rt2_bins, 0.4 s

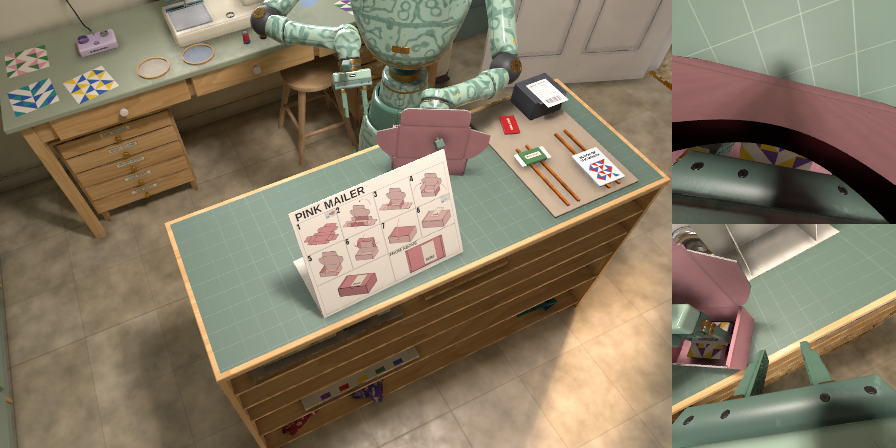R 481 -72 130, 61 27 -74, 40 -92 -1, 45. L 500 158 19, 0 0 -100, 17 -99 0, 99. Base. Camera 1644 225 1220, -56 -18 -81, -26 96 -4

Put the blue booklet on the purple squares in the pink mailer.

0 128 128 128 128 128 128 151 128 128 133 128 129 128 1 128 128 128
